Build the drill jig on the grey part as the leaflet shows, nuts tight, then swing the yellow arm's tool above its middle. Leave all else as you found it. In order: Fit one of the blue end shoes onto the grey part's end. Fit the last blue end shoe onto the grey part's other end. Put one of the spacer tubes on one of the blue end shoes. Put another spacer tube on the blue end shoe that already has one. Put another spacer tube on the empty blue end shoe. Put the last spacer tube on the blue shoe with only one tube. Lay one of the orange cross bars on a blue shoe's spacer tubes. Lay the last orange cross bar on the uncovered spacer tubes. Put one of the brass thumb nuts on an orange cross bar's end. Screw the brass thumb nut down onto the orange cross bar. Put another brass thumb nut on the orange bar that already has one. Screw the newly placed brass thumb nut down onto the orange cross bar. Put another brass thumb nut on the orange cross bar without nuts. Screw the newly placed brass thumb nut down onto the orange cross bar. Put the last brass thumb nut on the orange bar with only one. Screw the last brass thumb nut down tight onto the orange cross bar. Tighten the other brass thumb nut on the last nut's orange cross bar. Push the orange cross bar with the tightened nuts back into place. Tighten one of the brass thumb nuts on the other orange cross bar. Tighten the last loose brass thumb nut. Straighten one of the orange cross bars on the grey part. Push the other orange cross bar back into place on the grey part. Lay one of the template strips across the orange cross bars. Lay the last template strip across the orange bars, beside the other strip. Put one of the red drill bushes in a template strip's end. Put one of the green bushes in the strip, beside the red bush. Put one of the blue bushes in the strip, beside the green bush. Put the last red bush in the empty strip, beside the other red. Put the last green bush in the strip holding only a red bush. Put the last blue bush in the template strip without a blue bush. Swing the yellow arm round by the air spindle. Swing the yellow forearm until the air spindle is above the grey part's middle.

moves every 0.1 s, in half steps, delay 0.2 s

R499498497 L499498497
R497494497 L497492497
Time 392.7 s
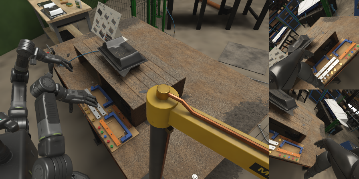C546 R427661379500600500592500540096t515488623i521606624m504606625r487607622l472604602e425641297 L381662445500600500408500460096t515512623i521394624m504394625r487393622l472396602e309671451

R495484496e495488502 L497482497e507496505
R496470494501500498500e494476500 L496470494501500498500e511488506
R496458494e490464498 L496460494e509476503
R496452494e487458500 L496452494e508466501
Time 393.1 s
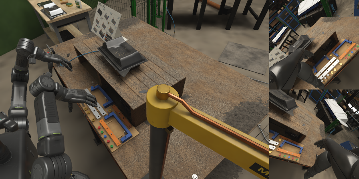C546 R427658378500600500592500540096t515488623i521606624m504606625r487607622l472604602e424638297 L381659445500600500408500460096t515512623i521394624m504394625r487393622l472396602e310670452

R497442497e482452502 L497442497e511456500
R499440497e482450502 L499440497e511454498
R501448498e487454501 L501448496e507456498
R501456498e490458498 L501454496e501460498
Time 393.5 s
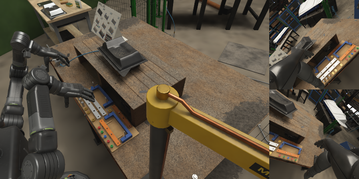C546 R426647378501600500592499540096t515488623i521606624m504606625r487607622l472604602e421629296 L380648444501600500408501460096t515512623i521394624m504394625r487393622l472396602e312661452

R501456498e490456498 L501454498e501460498
R501454498e490456498 L501454498e501460498
R501454496e491456501 L501454498e503460499
R501452496e491456501 L501452496e503458499
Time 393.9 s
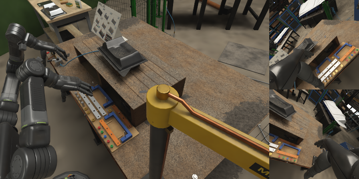C546 R426638378501600500591500540096t515488623i521606624m504606625r487607622l472604602e419620296 L380639444501600500408500460096t515512623i521394624m504394625r487393622l472396602e313652451

R501454496e491456501 L501454496e503460499
R501456498e491456501 L501454498e504462500
R501456498e493456502 L501456498e504462500
R503456499e495458502 L503454499e504460500
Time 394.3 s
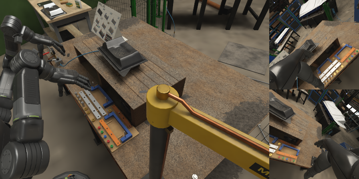C546 R427629378501600500591500540096t515488623i521606624m504606625r487607622l472604602e418611296 L380630444501600500408500460096t515512623i521394624m504394625r487393622l472396602e314644451

R503456499e495456502 L503454499e506460500
R503456497e496456500 L501454496e508462501
R501456496e496456500 L501456496e508462501
R501458496e497458503 L501458496e504462500
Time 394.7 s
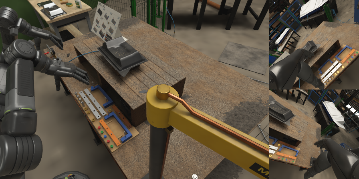C546 R427620379501600500592499540096t515488623i521606624m504606625r487607622l472604602e417602296 L380621445501600500408500460096t515512623i521394624m504394625r487393622l472396602e316635451

R501462498e499460502 L501462498e498462499
R501474498e504468501 L501474498e493472502
L501486498e496482500
R500494496
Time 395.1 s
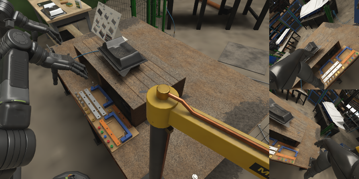C546 R427613379501600500591500540096t515488623i521606624m504606625r487607622l472604602e417594295 L381614445500600500408500460096t515512623i521394624m504394625r487393622l472396602e316628451

R500498496499500502500
hold
hold
hold
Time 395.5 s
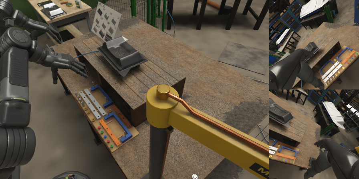C546 R427613379500600499592500540096t515488623i521606624m504606625r487607622l472604602e417593295 L381614445501600500408500460096t515512623i521394624m504394625r487393622l472396602e316628451

B500501499
B500504495
B499510489
L498498499499500502500 B499518482
L495498502 B498525474
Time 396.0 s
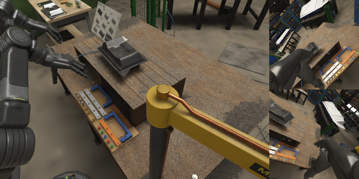C546 R428613378500600500592500539096t515488623i521606624m504606625r487607622l472604602e416593296 L382614445501600500408501461096t515512623i521394624m504394625r487393622l472396602e317628453

L494498504500500500500 B498531467
L497498503 B498537461
B499543455
B499546451
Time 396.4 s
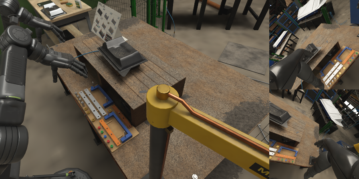C546 R427613381500600500595500532096t515488623i521606624m504606625r487607622l472604602e408593300 L387613451500600500405500468096t515512623i521394624m504394625r487393622l472396602e324628465

B498550447
B498554443
B498556440
B499557440
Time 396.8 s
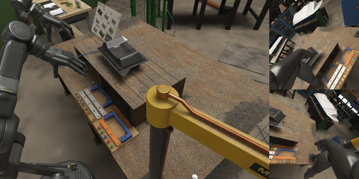C546 R427613385500600500598500517096t515488623i521606624m504606625r487607622l472604602e395593309 L397614461500600500402500483096t515512623i521394624m504394625r487393622l472396602e338628485

B499559438
B499559438
B498557439
B498556441
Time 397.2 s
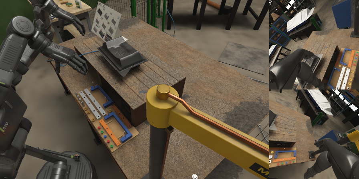C546 R427612390500600500600500499096t515488623i521606624m504606625r487607622l472604602e383593320 L412613470500600500400500501096t515512623i521394624m504394625r487393622l472396602e358628504

B498553443
B499549448
B498545453
B498541457
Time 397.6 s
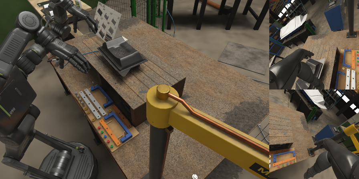C546 R429613395500600500598500482096t515488623i521606624m504606625r487607622l472604602e373593332 L427614476500600500402500518096t515512623i521394624m504394625r487393622l472396602e380627518

B498535463
B499530468
B499523476
B499517482
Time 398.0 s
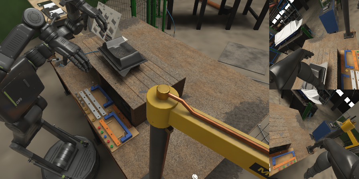C546 R431613398499600500596500470096t515488623i521606624m504606625r487607622l472604602e368593342 L439614479500600500404500530096t515512623i521394624m504394625r487393622l472396602e396627526

B499509490
hold
hold
hold
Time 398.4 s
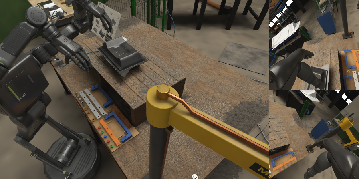C546 R432613399499600500594500466096t515488623i521606624m504606625r487607622l472604602e367593345 L444614479500600500406500534096t515512623i521394624m504394625r487393622l472396602e401627528

hold
hold
hold
hold
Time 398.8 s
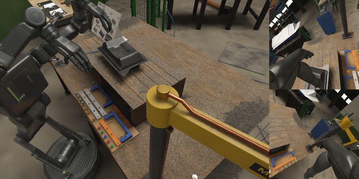C546 R431613398499600500594500466096t515488623i521606624m504606625r487607622l472604602e367593346 L443613478500600500406500534096t515512623i521394624m504394625r487393622l472396602e401628528

hold
hold
R497498497
L498498499i501500500r500505501
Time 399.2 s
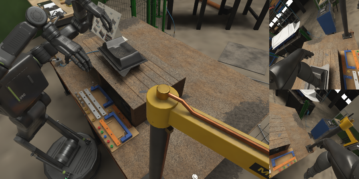C546 R431613399499600500594500466096t515488623i521606624m504606625r487607622l472604602e367593345 L443614479500600500406500534096t515512623i521394624m504394625r487393622l472396602e401628528

Lm501500500r500528499l501515506
Li502500500m502500500r501559478l505546502
Lr502557452l507562477
Lr503531449l505544453
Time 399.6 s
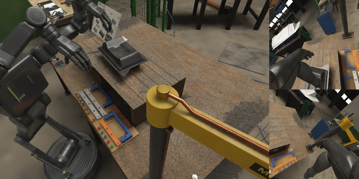C546 R432613399499600500594500466096t515488623i521606624m504606625r487607622l472604602e367593346 L444614479500600500406500534096t515512623i522394624m505394625r487415622l473407607e401628528

Ll502515461
Ll500500480
R496498499
L498504495t500496501i500507501m500504500r500500499l501500497
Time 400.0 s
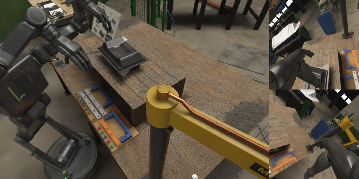C546 R431613399499600500594500466096t515488623i521606624m504606625r487607622l472604602e367593346 L443614479500600500406500534096t515512623i523394624m506394625r490460568l478461564e401628528

L500518483t500490501i500513501m500510500e492506510
L505542470t500489501i501514500m500512500e488512515
L506570460500498500500t500487500i501511500m500512500e487524519
L508592456t500488500i500512500m500512500e486534520
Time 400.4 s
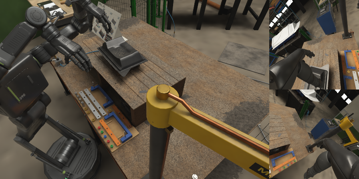C546 R431613399499600500594500466096t515488623i521606624m504606625r487607622l472604602e367593346 L444616477500600500406500534087t515505624i523405626m506401625r490460566l479461560e400629529

L510600457500498500500t500488500i500513500m500512500
L510600457500498500500t500487500i500512500m500512500
L508600456t500489500i500505500m500512500
L507600458498496499500t500492500i500504500m500505500
